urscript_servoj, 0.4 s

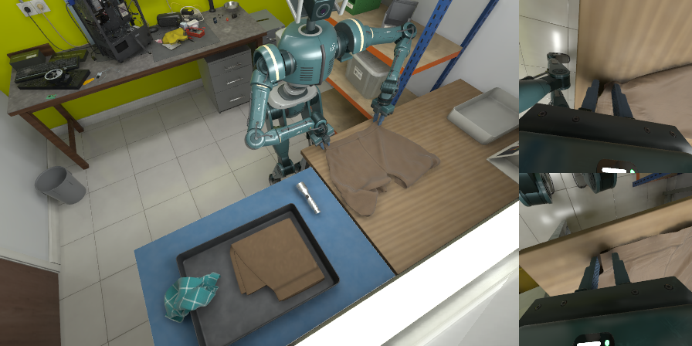R joints 51 35 -84 123 52 -73 85, 315 -21 23, 8 34 -94, -3 94 34, 24. L joints 50 83 -82 131 57 -64 -35, 310 326 25, 14 0 -99, 99 0 14, 24. Torso joints 405. Base. Camera 910 -645 1021, -50 21 -84, 44 90 -4
servoj([0.8963, 0.6059, -1.4672, 2.1441, 0.8990, -1.2685, 1.4877]) # right
rq_move(200) # right
servoj([0.8728, 1.4486, -1.4395, 2.2791, 0.9988, -1.1225, -0.6130]) # left
rq_move(198) # left
set_torso([0.405])
set_base([0.000, 0.000, 0.0000])

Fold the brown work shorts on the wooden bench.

servoj([0.9139, 0.6170, -1.4503, 2.1713, 0.9246, -1.2902, 1.4934]) # right
rq_move(176) # right
servoj([0.8944, 1.4730, -1.4180, 2.3044, 1.0371, -1.1469, -0.6281]) # left
rq_move(175) # left
